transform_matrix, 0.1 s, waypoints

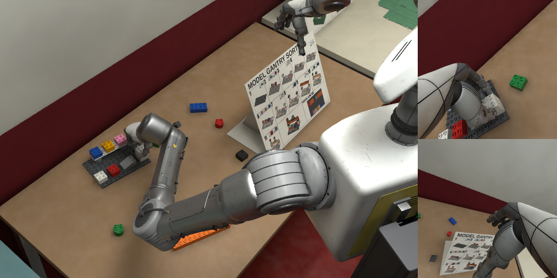R 559 -54 501, 0 0 -100, 100 0 0, 104, tips 9 -10 133, 25 112 135, 7 113 135, -11 113 131. L 681 350 50, 1 -2 -100, -95 -30 0, 25, tips 15 -30 134, 26 -71 135, 6 -71 135, -11 -46 60. Base. Camera -386 624 1306, 61 -30 -74, -37 -93 7
right matrix: 0.000 1.000 -0.001 0.559 1.000 0.000 -0.002 -0.054 -0.002 -0.001 -1.000 0.501; gripper: 0.104; thumb: 0.009 -0.010 0.133; index: 0.025 0.112 0.135; middle: 0.007 0.113 0.135; ring: -0.011 0.113 0.131
left matrix: 0.297 -0.955 0.008 0.681 -0.955 -0.297 -0.018 0.350 0.019 -0.002 -1.000 0.050; gripper: 0.025; thumb: 0.015 -0.030 0.134; index: 0.026 -0.071 0.135; middle: 0.006 -0.071 0.135; ring: -0.011 -0.046 0.060
base: 0.000 0.000 0.000

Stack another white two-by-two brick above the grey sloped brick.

right matrix: 0.000 1.000 -0.001 0.559 1.000 0.000 -0.001 -0.054 -0.001 -0.001 -1.000 0.501
left matrix: 0.289 -0.957 0.000 0.682 -0.957 -0.289 -0.006 0.350 0.006 0.001 -1.000 0.043; gripper: 0.010; thumb: 0.018 -0.070 0.116; index: 0.023 -0.050 0.127; middle: 0.006 -0.052 0.126; ring: -0.011 -0.045 0.061
